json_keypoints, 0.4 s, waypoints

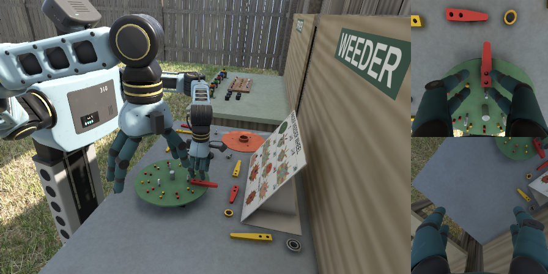R 539 -279 358, 0 0 -100, 50 87 0, 112, tips 19 -66 131, 19 66 131, -19 66 131, -19 -66 131. L 482 76 104, 0 0 -100, 16 -99 0, 33, tips 18 24 131, 19 -25 131, -19 -25 131, -19 24 131. Base. Camera 775 -583 619, -34 82 -46, 92 40 3
{"right": {"points": [539.6, -278.9, 478.4, 506.2, -335.6, 358.4, 572.1, -221.6, 358.5], "thumb": [18.6, -65.9, 131.2], "index": [18.6, 65.7, 131.2], "middle": [-18.6, 65.7, 131.2], "ring": [-18.6, -65.7, 131.2]}, "left": {"points": [481.9, 75.8, 223.8, 486.3, 49.8, 103.8, 478.1, 102.1, 103.9], "thumb": [18.5, 24.4, 131.2], "index": [18.6, -24.7, 131.5], "middle": [-18.6, -24.6, 131.3], "ring": [-18.6, 24.2, 131.2]}, "base": [0.0, 0.0, 0.000]}

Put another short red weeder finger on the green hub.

{"right": {"points": [538.9, -276.7, 479.1, 505.6, -333.8, 359.3, 571.6, -219.8, 359.0]}, "left": {"points": [401.9, 205.6, 231.7, 405.6, 179.0, 111.7, 399.1, 232.5, 111.8], "thumb": [18.5, 24.7, 131.1], "index": [18.6, -25.3, 131.4], "middle": [-18.6, -24.8, 131.2], "ring": [-18.6, 24.7, 131.2]}, "base": [0.1, -0.1, 0.000]}
